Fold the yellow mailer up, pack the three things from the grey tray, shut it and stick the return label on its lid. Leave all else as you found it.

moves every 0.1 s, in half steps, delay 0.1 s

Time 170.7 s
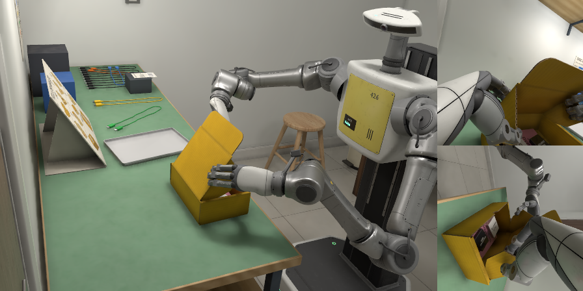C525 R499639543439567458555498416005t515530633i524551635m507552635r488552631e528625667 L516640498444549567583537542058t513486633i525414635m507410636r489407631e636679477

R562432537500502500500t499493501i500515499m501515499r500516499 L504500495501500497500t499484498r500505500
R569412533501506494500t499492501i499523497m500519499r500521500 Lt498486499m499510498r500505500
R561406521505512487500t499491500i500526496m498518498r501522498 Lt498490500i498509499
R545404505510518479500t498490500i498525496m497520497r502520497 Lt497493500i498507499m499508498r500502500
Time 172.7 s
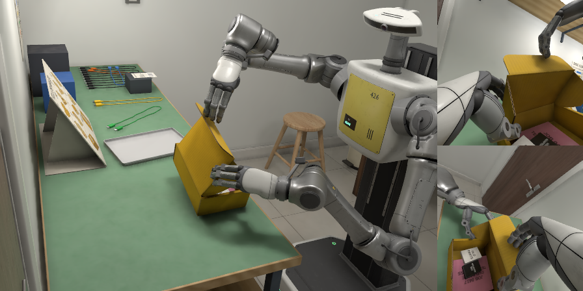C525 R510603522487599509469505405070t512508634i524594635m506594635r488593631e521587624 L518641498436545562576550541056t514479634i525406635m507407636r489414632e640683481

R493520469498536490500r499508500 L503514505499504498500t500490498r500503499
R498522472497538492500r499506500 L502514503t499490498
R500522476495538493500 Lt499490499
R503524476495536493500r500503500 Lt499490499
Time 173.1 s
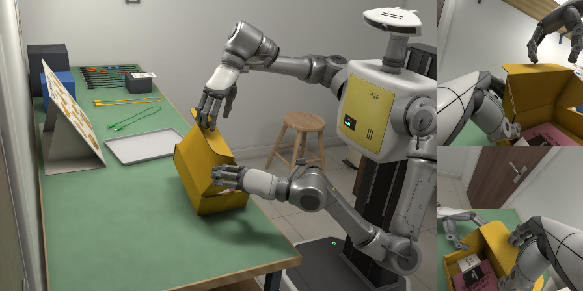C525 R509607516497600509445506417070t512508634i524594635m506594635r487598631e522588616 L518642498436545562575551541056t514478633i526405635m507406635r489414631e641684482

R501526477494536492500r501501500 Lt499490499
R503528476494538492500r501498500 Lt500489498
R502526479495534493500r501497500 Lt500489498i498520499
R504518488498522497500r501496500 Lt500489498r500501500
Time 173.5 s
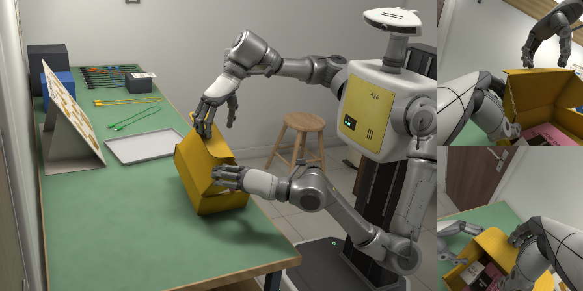C525 R510612511504600505425507435069t512508634i524594635m506592635r488599631e523590610 L518642498436545562576551541056t514478634i526405635m508406635r489416631e641684482

R502510496m501503501r501496500 Lt500489498
Rr501496500 Lt500489498
Rm501504501r500495500 Lt500489498r500501500
R502500503r500495500 Lt500489498
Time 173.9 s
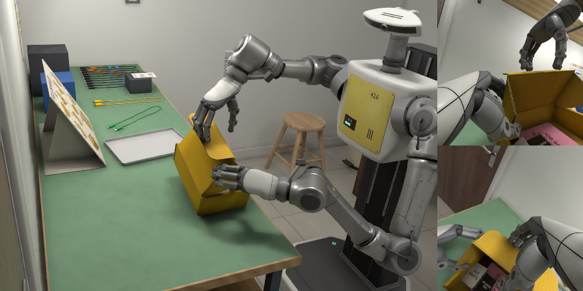C525 R510613509505600504420506440069t512508634i524594635m507592635r489597631e524591607 L518642498436545562575551541056t514478634i526406635m508406635r489416631e641684482

R501478504m500504501r500495500 L502512503497504495500t500489498
R500454507r500495500 L500512507494504495500t500489498r500501500
R494436516r500496500e503458508 L498510511490504492500t500489498i498519499r500502500
R490432524m499501500r500499500 L496508515486502490500t500490498
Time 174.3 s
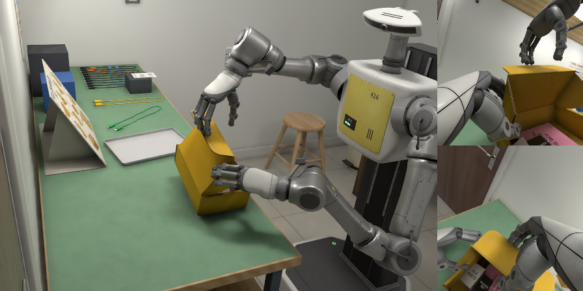C525 R510607510505600504421507439070t512508634i524594635m507595636r489593631e524589607 L518642499436546562576551540056t514478634i526406635m508406635r489417631e641684482

R488438532m499500500r500502500 L493508517482502488500t500490498r500502500
R493448536m500498499 L492508520482502488500t500490498r500502500
R501464536 L492508520482502488500t500489498
R506478533 L493506517483502490500t500490498
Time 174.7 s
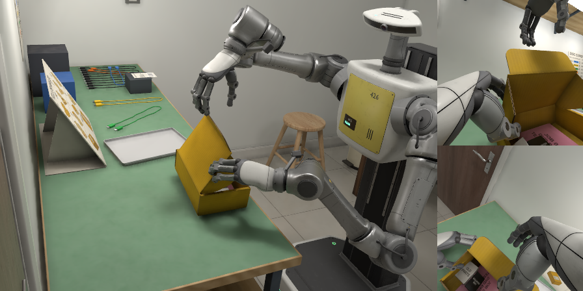C525 R508595517505600504421507439070t512508634i524594635m507595635r489594631e524581611 L516641502439556556579551534056t514478633i526406635m508406635r489420631e637682480

R506492520 L493506515486502490500t500490498r500499500
L494502512490500492500t499492499i498513499
L495500511491500494500t499496500i498509499m499507500
L495500511t499498500i499507499m499506500
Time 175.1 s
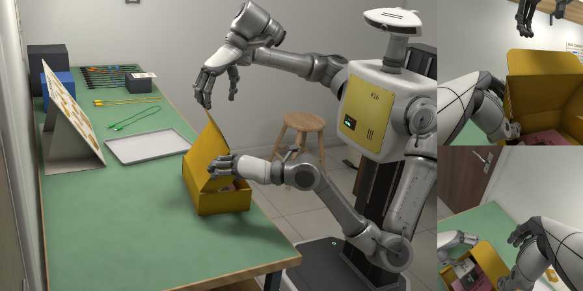C525 R509594520505600504421507439070t512508634i524594635m507594635r488594631e524580614 L515641504441563550580551530051t514478633i526412635m507410635r489419631e633680479

Lt499500500i499506500m499505500
L497502507t499500500i499505500
R502498503 L499504506499500498500t499500500i499504500m500504500
Lt499499500i500503500m500503500r500501500
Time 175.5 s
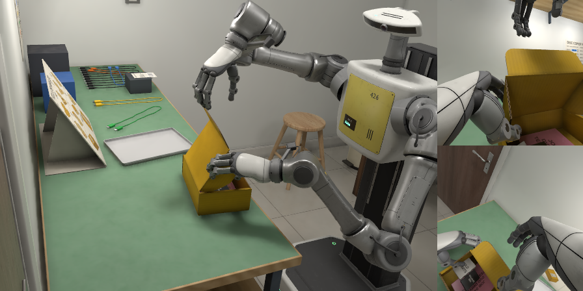C525 R509594520505600504421507439070t512508634i524594635m507594635r488594631e524580614 L515641505442564549581551529054t513482633i525412635m507411635r489419631e632679479

Lt499499500
Lt499499500
Lt499499500
R511502509499494503500t499497500i500503500m500503500r500504500 L501502504i500502500m500501500
R528506519500482507500t499493500i500507500m500506500r500507500 L503502505t500499500i499500500m500501500r500499500
R541510528502474510500t498490500i500510500m500509500r500510500 L506502505t500501500i500499500m500499500
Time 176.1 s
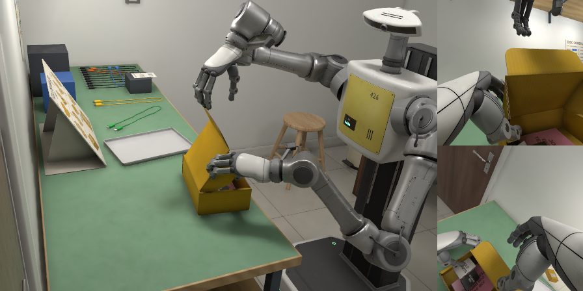C525 R509594520505600504422506438071t512508634i524594635m507595635r488595631e524580615 L514641505441565549581551529055t513482634i525412635m507411636r489420631e632679479

R543510531502470510500t498491500i500509500m500509500r500509500 L507502507502502496500r500499500
R545512530502470510500 L509500506508504494500t500502500i500499500m500499500r500499500
R545512530502470510500 L509498503515508494500t500502500r500499500
R545512530502470510500 L509498503521512492500t499506500i500496500m500497500r500494500
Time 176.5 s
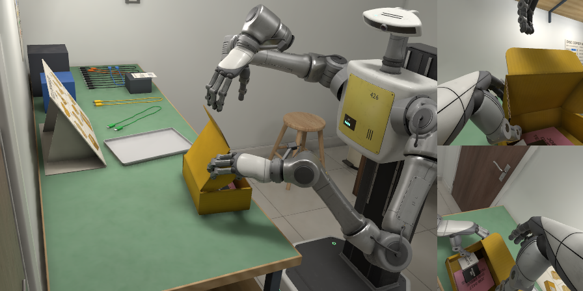C525 R517596526495600506435501424092t510497634i525605635m507605635r488606631e522583622 L516642506443564551582549529058t513483634i526409635m507408636r489418631e632679479

R545510530502470510500 L511496502526514489500t498510500i500493500m499493500r500489500
R546512531502470510500 L511494502531516488500t498510500i499492499m499492499r501486500
R545512530502470510500 L507492500532516487500t499507500i499494499m499495499r501484500
R536508524502476506500 L504492499525512490500i499497500r501486499
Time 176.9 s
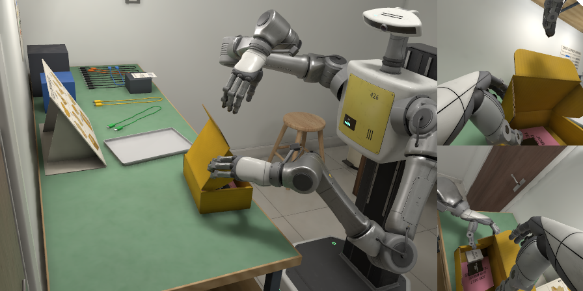C525 R526599532485599505453497412093t510496634i525606635m507606635r488606631e521586629 L518641507453557567588538529075t512492634i525401635m507399635r488408631e634677475

R519504514501488502500 L504494499512506496500i500501501r500497500
Li500503501m500502500r500504500
hold
L501498502500500500500i500503500m500503501
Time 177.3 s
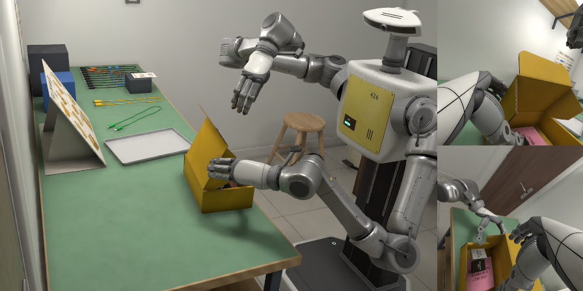C525 R531600535482598504463496407094t510496634i525606635m507606635r488606631e520588632 L519640507459550576591531528081t511495634i525399635m506397635r489399631e634676473

Li500503500m500504501
Li500503500
Lm500503500
Li500502500m500503500
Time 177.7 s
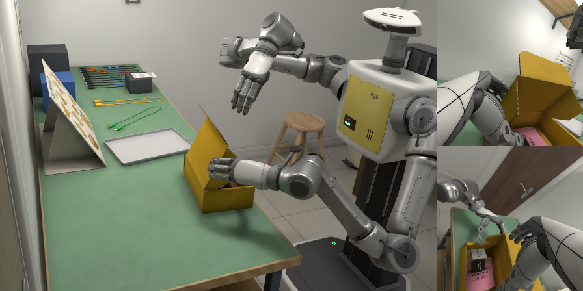C525 R531600534482598504463497407094t510496634i525606635m507606635r488606631e520588632 L519640507459550576591531528079t511495634i525401635m506399635r489401631e634676473

Li500502500
hold
hold
Lt500497500m500501500r500504501
Lt501493500m500500499r500507501
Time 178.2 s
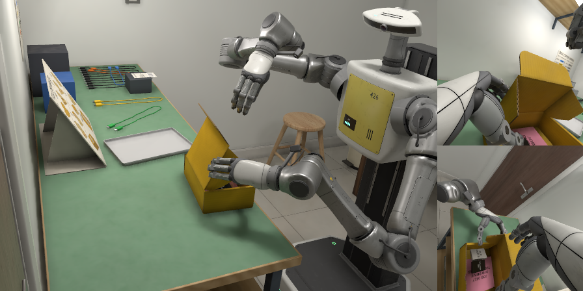C525 R531600534482598504463497407094t510496634i525606635m507606635r488606631e520588632 L519640507459550576591531528078t511495634i525402635m507400635r489402631e634676473

Lt502490500m500500499r500510500
Lt502490500m500499500r499500500
Lt500497500i500505500m500503500r499500500
Lt500494500i500508500m500506500r500501500
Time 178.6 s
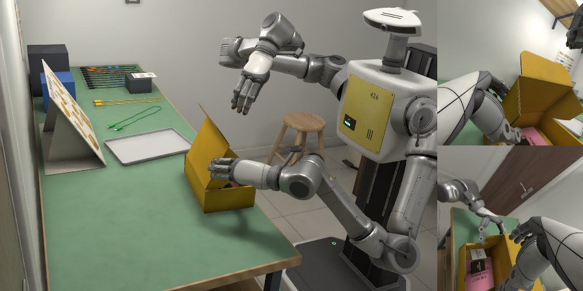C525 R531600534482598504463497407094t510496634i525606635m507606635r488606631e520588632 L519640507459550576591531528067t513485634i525403635m507400635r489407631e634676473

Lt500494500i500509500m500506500r500501500
Lt500491499i499508500m500505500r500501500
Lt500491499i499509500m500505500r500502500
Lt500490499i499510500m500506500
Lt500490499i499512500m500506500
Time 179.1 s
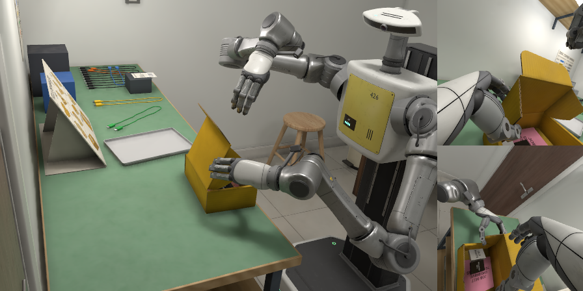C525 R531600534482598504463497407094t510496634i525606635m507606635r488606631e520588632 L519640507459550576591531528056t514480633i525409635m506407635r489409631e634676473

Lt500488498r500502500
Lt500487498i499513499m500506499r500502500
Lt500486498m500506499r500503500
Lt500487498i499514498m500508499r500503500
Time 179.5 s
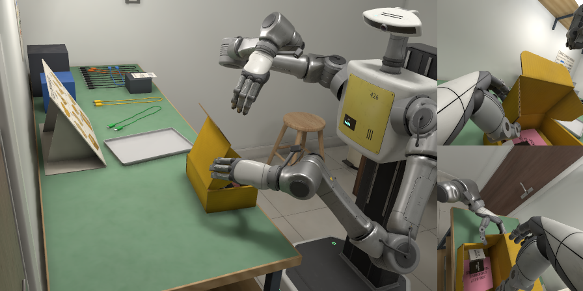C525 R531600534482598504463497407094t510496634i525606635m507606635r488606631e520588632 L519639507459550576591531529052t514477633i525410636m507408635r489411631e634676473

Lt499487498i499515498
Lt499487498r500503500
Lt499487498
Lt499487498
Lt499487498
Lt499487498r500503500
Lt499487498
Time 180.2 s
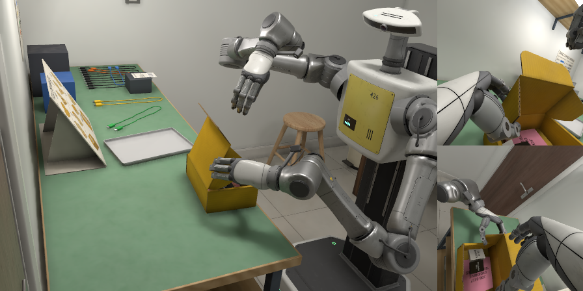C525 R531600534482598504463497407094t510496634i525606635m507606635r488606631e520588632 L519639507459550576591531529052t514477633i525410635m507408635r488413632e634676473

Lt499487498
Lt499487498
Lt499487498
R502504503499496503500 Lt498487498
R500528507500482507500 Lt498487498
R497550514501470512500 Lt498487498
R495560518502464513500 Lt498487498
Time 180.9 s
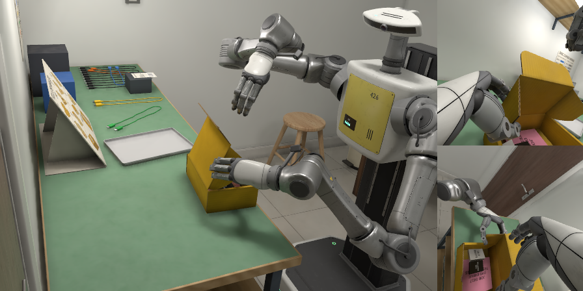C525 R530602535479598503468496405094t510496634i525606635m507606635r488607631e520590633 L519639507459550576591531528052t514477633i525410635m507409635r488413632e634676473

R495560518502464513500 Lt498487498
R497560517502464513500 Lt498486498
R497562517502464513500 Lt498487498
R494564516501464512500 Lt498487498
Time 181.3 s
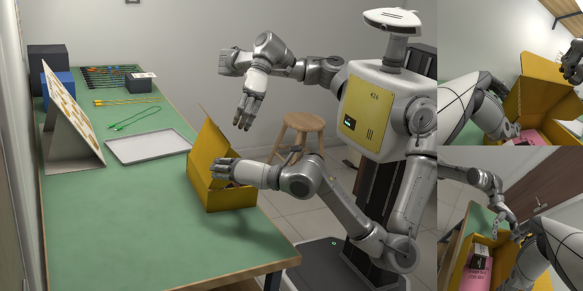C525 R529615538470595497494495400094t510496634i525606635m507606635r488607631e520600642 L519639507459550576591531529052t514477633i525410635m507409635r488413632e634676473

R491572511501466512500 Lt498487498
R480584502501472509500 Lt498487498
R470596492502482506500 Lt498487498
R465600481 Lt497487498
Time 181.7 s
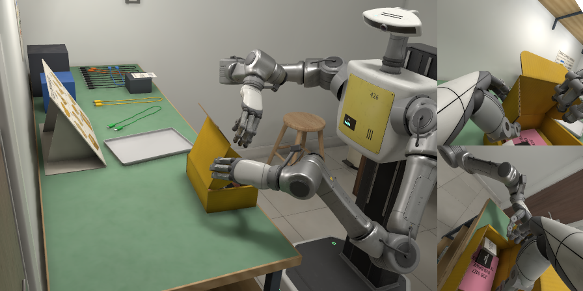C525 R526630539463592490518497402094t510496634i525606635m507606635r488607631e521611650 L519639507459550576591531529052t514477633i525410635m507409635r488413632e634676473

R463598472 Lt497487498
R463594460498498501500 Lt497487498
R469582458 Lt497487498r501503499
R485546474 Lt497487498
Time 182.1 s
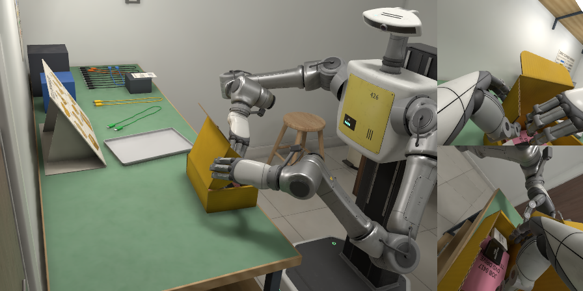C525 R518651533463592489522498403094t510496634i525606635m507606635r488607631e523625647 L519639507459550576591531529052t514477633i525410635m507409635r488413632e634676473

Lt497487498
R501496502 Lt497486498r500502500
R501496502500502500500 Lt497487498
Lt497487498
